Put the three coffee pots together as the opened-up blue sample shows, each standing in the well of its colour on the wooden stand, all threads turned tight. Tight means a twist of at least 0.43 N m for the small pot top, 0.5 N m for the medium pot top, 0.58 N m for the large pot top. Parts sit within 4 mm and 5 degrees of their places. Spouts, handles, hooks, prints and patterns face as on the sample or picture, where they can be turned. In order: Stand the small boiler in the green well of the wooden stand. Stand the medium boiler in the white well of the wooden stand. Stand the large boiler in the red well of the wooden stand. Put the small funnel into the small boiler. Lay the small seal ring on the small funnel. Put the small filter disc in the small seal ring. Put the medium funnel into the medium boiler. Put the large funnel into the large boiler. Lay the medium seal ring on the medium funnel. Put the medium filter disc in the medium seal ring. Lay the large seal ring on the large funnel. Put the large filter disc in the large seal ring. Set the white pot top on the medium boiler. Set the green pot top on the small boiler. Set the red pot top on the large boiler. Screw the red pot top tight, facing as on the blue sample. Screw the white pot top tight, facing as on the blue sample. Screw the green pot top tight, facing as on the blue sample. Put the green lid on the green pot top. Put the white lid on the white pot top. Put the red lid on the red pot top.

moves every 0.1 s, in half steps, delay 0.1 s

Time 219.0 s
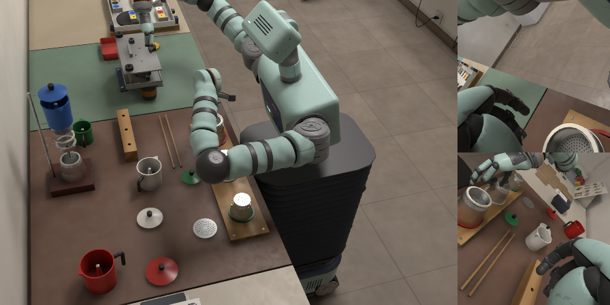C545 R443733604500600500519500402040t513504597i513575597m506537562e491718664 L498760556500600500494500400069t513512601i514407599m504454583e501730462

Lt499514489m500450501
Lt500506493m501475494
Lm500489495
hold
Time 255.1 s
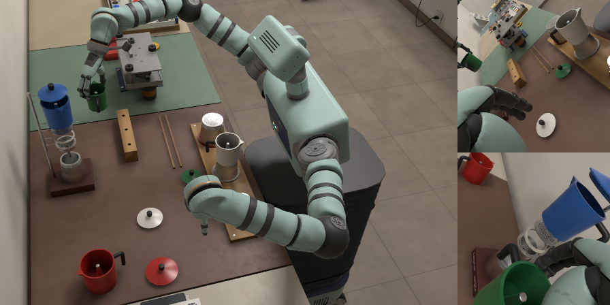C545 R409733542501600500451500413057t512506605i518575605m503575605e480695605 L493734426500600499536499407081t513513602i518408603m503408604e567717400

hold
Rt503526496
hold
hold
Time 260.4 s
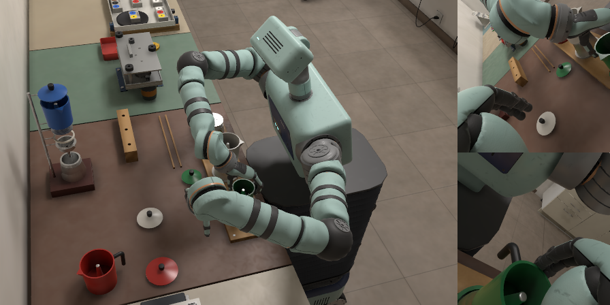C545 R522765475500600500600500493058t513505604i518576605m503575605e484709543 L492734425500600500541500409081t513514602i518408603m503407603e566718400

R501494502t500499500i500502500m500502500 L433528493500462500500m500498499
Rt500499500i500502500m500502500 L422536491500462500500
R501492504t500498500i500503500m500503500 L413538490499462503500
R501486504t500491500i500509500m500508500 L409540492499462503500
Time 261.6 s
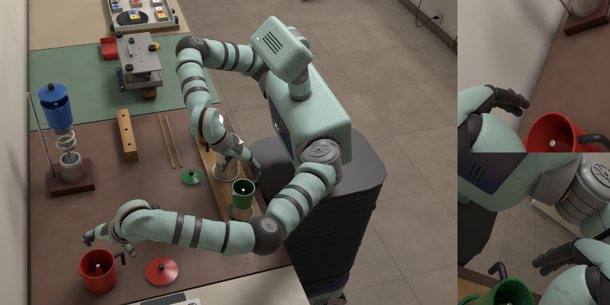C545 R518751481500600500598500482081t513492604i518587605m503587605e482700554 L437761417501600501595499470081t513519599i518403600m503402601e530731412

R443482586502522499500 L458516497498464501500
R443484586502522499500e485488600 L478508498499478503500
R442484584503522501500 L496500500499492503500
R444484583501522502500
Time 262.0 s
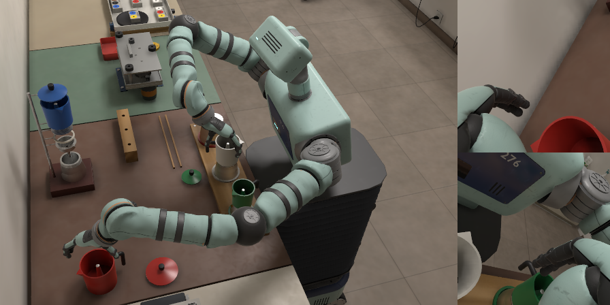C545 R505747499501600500594499465081t513492604i518586605m503587605e476697577 L427765416501600501600499494081t513519599i518403600m503402601e523732418

R445484585500522500500 L503496503498500501500
R443484586502522499500
R441484587502522499500
R441484587503522501500
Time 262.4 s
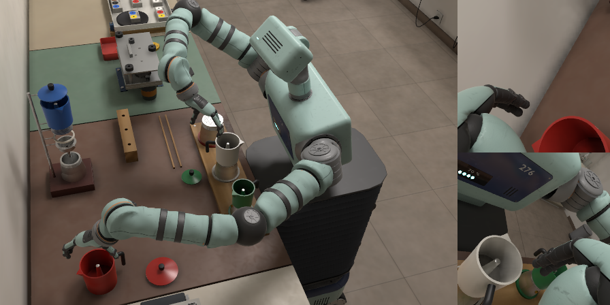C545 R492744518501600499586499449081t513492604i518586605m503587605e478697600 L427765416500600500600500494081t513519599i518403600m503402601e523732418

R443484586503522501500
R442484584503522501500
R442484584501522502500
R442484584500522500500
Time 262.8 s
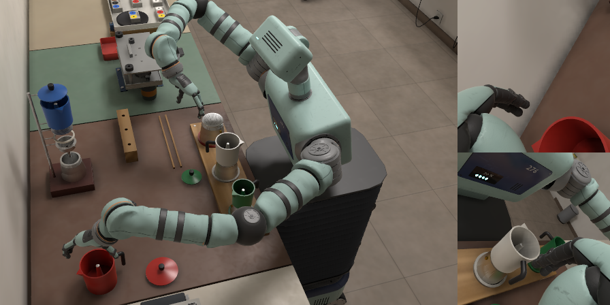C545 R479741537500600500576499435081t513492604i518586605m503587605e484699618 L427765416500600500600500494081t513519599i518403600m503402601e523732418

R442484584502522499500e529510549
R442484584503522501500e528506541
R442482584503522501500e526508535
R443482586503522501500
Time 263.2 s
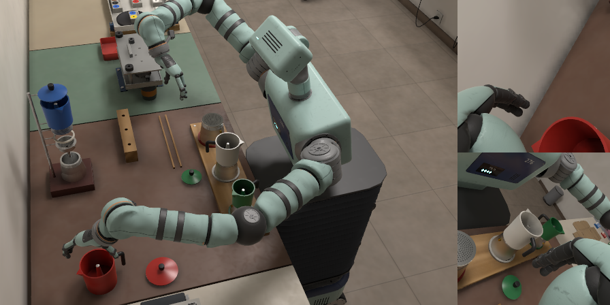C545 R467738555500600499564499423081t513492604i518586605m503587605e491702631 L427765416500600500600500494081t513519599i518403600m503402601e523732418

R443484582503522501500
R449486575501522502500
R455488567501522502500
R463488555502524499500
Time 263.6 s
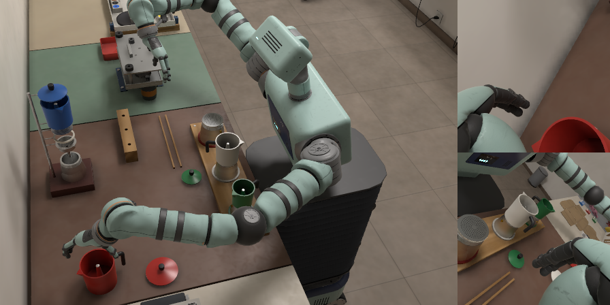C545 R454735573500600499550499413081t513492604i518586605m503587605e496704637 L427765416500600500600500494081t513519599i518403600m503402601e523732418

R475490540502522499500
R487494522501512502500
R496496506501504502500
R502496499
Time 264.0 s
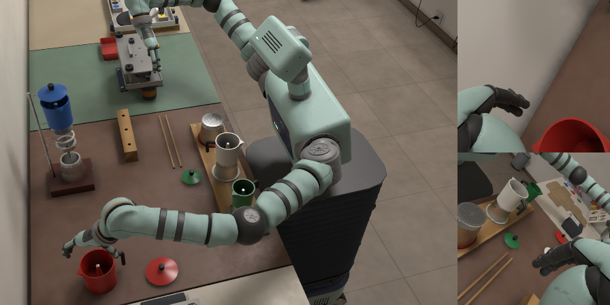C545 R448733583500600499537499407081t513492604i518586605m503587605e498705639 L427765416500600500600500494081t513519599i518403600m503402601e523732418

hold
hold
hold
R503496497 L504496500
hold
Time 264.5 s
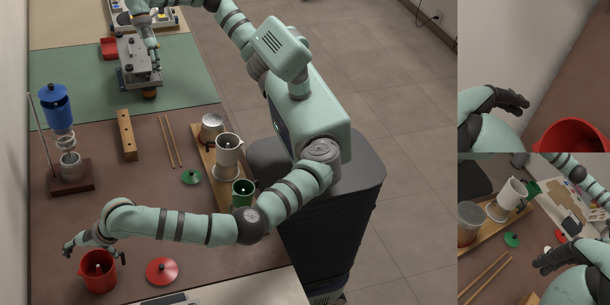C545 R448733583500600500536500407081t513492604i518586605m503587605e498705639 L427765416500600500600500494081t513519599i518403600m503402601e523732418

L504496499
hold
hold
hold
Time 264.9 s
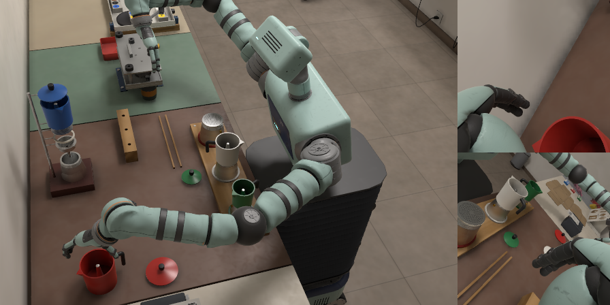C545 R448733582500600500536500407081t513492604i518586605m503587605e498705639 L427765416500600500600500494081t513519599i518403600m503402601e523732418

L507510502
L510526505
L510534503500502500500
L507534502
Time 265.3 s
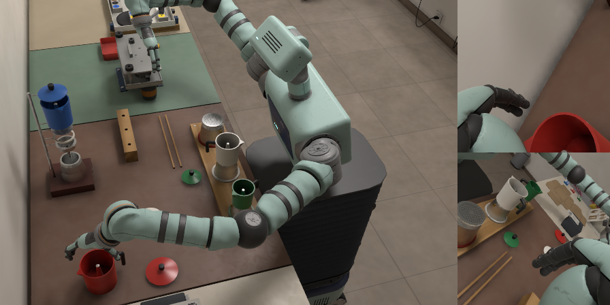C545 R448733582500600500536500407081t513492604i518586605m503587605e498705639 L428769417500600500600500494081t513519599i518403600m503402601e524734417

L505530502
L504522500
L504512500
L504506500
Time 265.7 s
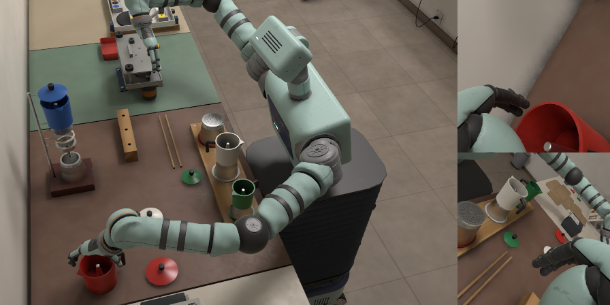C545 R448733582500600500536500407081t513492604i518586605m503587605e498705639 L429776417500600500600500493081t513519599i518403600m503402601e525738416

hold
L503498501
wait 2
Lt500496502i500504502m500503502
Lt500494503i500506504m500505503
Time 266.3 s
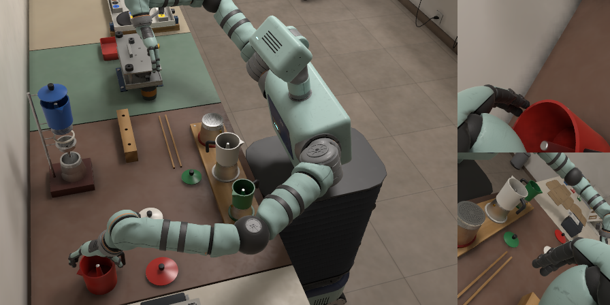C545 R448733582500600500536500407081t513492604i518586605m503587605e498705639 L429777417500600500600500493081t513519599i518403600m503402601e525738416

Lm500505503
Li500506503m500506503
Lt500496502i500506502m500506502
Lt500496502i500501501m500506501
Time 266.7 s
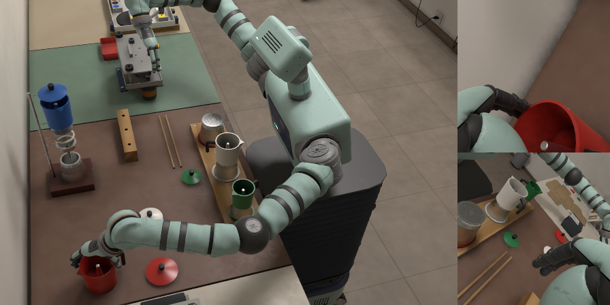C545 R448733582500600500536500407081t513492604i518586605m503587605e498705639 L429776417500600500600500493081t513513602i518409603m503409605e525738416

Lt500495502m500505500
Lt500499500m500505500
Lm500501500
Lt500490503i500506502m500503501
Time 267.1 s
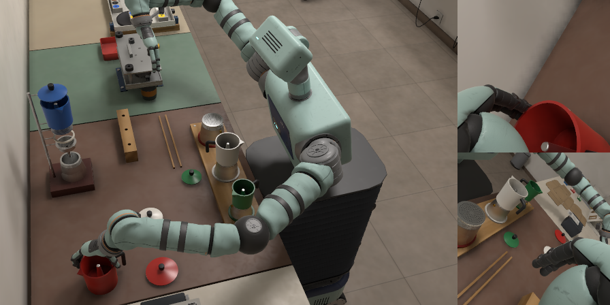C545 R448733582500600500536500407081t513492604i518586605m503587605e498705639 L429776417500600500600500493081t513512603i518410604m503414605e525738416

Lt500479505i500512504m500506501
Lt500472505i500516504m500510501
Li499516504
Lt501474503i499518504m500512500
hold
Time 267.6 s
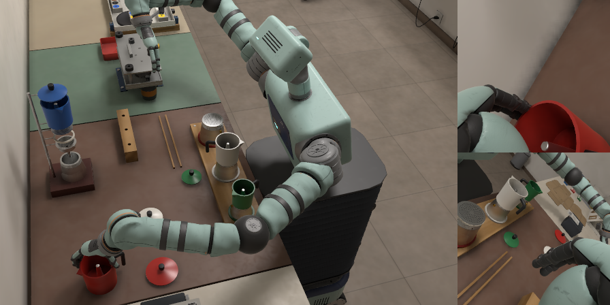C545 R448733582500600500536500407081t513492604i518586605m503587605e498705639 L429776417500600500600500493081t512508604i518411604m503413605e525738416

L504494499
L504484500500502500500
L503468501500512500500
L503454503501524502500
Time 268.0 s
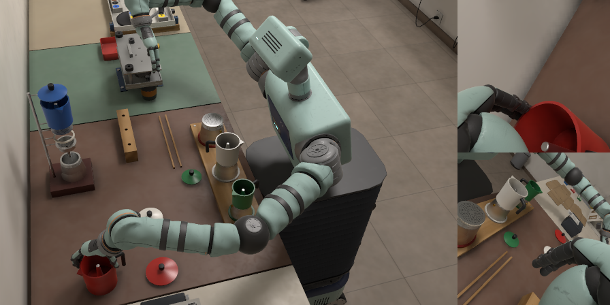C545 R448733582500600500536500407081t513492604i518586605m503587605e498705639 L429775417501600500600499493081t513508604i517411604m503414605e525738416

L507440508501530502500
L513432517500534500500
L522438541500536500500
L533450564500536500500
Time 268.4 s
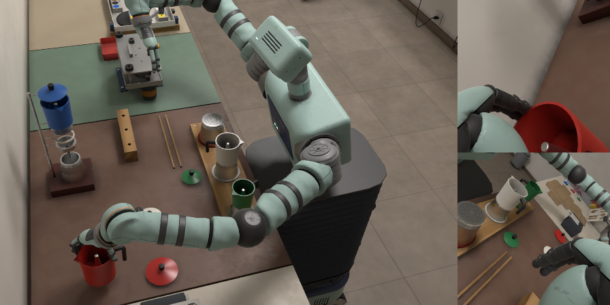C545 R448733582500600500536500407081t513492604i518586605m503587605e498705639 L430764419500600500596500471081t513508604i518411604m503414605e523732418

L539460575500536500500
L542466582500536500500
L543470584500536500500
L542472582501536497500
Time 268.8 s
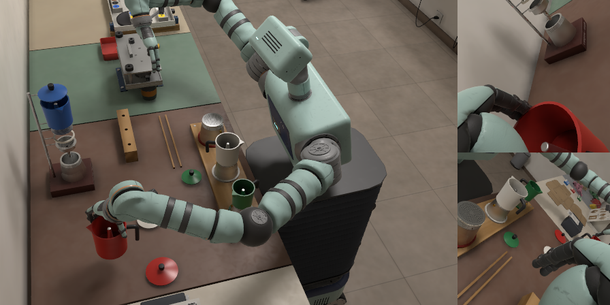C545 R448733582500600500536500407081t513492604i518586605m503587605e498705639 L437755434499600499584500446081t513508604i518411604m503414605e527729415

L544470582501536497500
L543470584502536499500
L542470582502536499500
L542470582502538499500
